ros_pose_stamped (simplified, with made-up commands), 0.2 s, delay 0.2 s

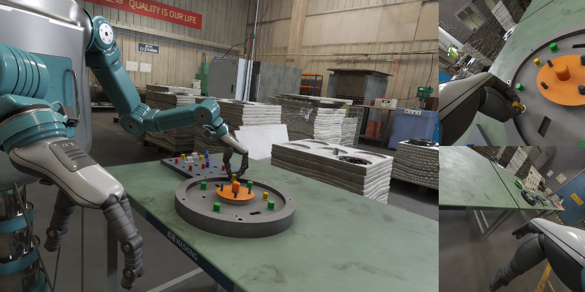R 473 -206 137, 0 0 -100, 100 0 0, 96, tips 15 -12 123, 21 106 124, 4 106 125. L 469 413 61, 0 0 -100, -90 -43 0, 5, tips 15 -35 124, 24 -57 126, 6 -55 125. Base. Camera 693 -434 342, -31 93 -21, 94 34 9
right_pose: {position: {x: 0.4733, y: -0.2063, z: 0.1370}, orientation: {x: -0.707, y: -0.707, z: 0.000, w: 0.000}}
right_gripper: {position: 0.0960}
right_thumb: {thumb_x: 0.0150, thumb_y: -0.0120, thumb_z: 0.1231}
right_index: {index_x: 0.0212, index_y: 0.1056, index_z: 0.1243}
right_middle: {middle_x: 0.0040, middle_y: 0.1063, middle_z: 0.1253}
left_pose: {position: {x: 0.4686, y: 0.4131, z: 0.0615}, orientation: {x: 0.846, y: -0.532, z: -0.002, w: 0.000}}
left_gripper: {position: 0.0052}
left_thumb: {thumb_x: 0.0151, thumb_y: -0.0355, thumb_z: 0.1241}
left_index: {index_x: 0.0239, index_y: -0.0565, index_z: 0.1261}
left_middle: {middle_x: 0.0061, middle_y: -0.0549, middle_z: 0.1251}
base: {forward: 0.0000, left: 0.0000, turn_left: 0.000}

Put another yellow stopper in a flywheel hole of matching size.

right_pose: {position: {x: 0.4735, y: -0.2063, z: 0.1372}, orientation: {x: -0.707, y: -0.707, z: 0.000, w: 0.000}}
left_pose: {position: {x: 0.4693, y: 0.4144, z: 0.0527}, orientation: {x: 0.846, y: -0.532, z: -0.001, w: 0.000}}
left_gripper: {position: 0.0000}
left_thumb: {thumb_x: 0.0178, thumb_y: -0.0505, thumb_z: 0.1191}
left_index: {index_x: 0.0213, index_y: -0.0453, index_z: 0.1220}
left_middle: {middle_x: 0.0054, middle_y: -0.0497, middle_z: 0.1223}
base: {forward: -0.0001, left: 0.0000, turn_left: 0.000}
